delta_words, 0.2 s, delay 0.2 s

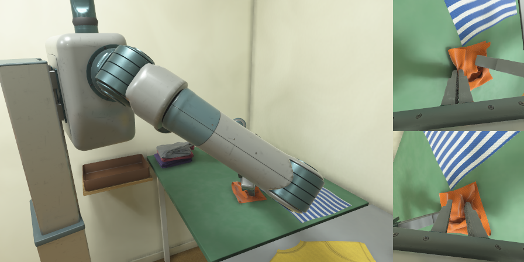R 218 605 973, 20 81 55, -28 58 -76, 31. L 192 615 1039, 5 88 -48, 8 -48 -87, 3. Base. Camera 1414, -1 33 94, 100 3 0

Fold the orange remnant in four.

R left 1 tipnear 1 close 9 L right 0 tipaway 0 close 3 B500500500
